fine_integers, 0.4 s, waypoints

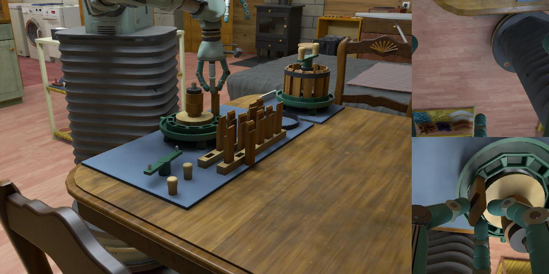R 435 -285 870, 3 0 -100, -75 -66 -2, 22, tips 0 -22 146, 15 10 146, -15 10 146. L 413 197 1044, 0 0 -100, 0 -100 0, 142, tips 0 82 147, 71 -41 147, -71 -41 147. Base. Camera 664 -1477 1186, -19 91 -37, 98 20 -1
43500,-28514,86962,-28508,12915,-374,2247,0,-2198,14600,1487,953,14586,-1503,1001,14614,41345,19743,104391,31399,9,-10,14210,0,8200,14657,7109,-4105,14653,-7109,-4104,14653,0,0,0

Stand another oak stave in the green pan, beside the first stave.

43605,-28489,88774,-28509,12914,-376,2402,0,-2044,14654,1787,1053,14686,-1664,1067,14637,41381,19766,104371,31405,9,6,14210,0,8202,14656,7109,-4105,14653,-7109,-4104,14653,60,41,6
